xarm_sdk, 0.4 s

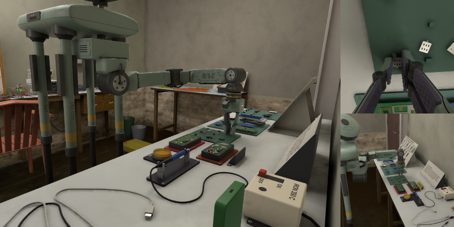R 670 288 18, 0 -1 -100, -100 8 0, 15. Base. Camera 999 -647 289, -57 80 -21, 81 58 3
arm.set_servo_cartesian([670.3, 288.0, 18.3, -179.9, -0.3, -94.8])
arm.set_gripper_position(105)
base.move(0.0, 0.0, 0.0)

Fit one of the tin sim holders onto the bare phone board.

arm.set_servo_cartesian([669.2, 283.5, 36.2, -179.9, -0.3, -94.8])
arm.set_gripper_position(78)
base.move(0.0, 0.1, 0.0)
